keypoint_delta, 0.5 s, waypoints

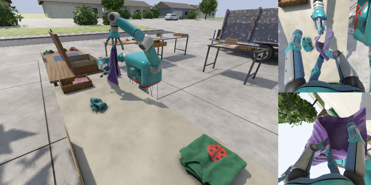R -258 423 1145, 57 0 -82, 82 0 57, 0, tips 0 -7 126, 76 0 122, 0 5 127, -75 0 122. L -205 198 1125, -12 99 9, 26 -5 96, 0, tips 0 6 124, 76 0 122, 0 -6 127, -75 0 122. Base. Camera 640, 0 49 87, 100 1 0

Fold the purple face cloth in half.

R489483515497529501497530501t500522486i501500500m500470480r500500500 L500506496500500497498499497t500482488i500500500m500531479r499500499 B500500500
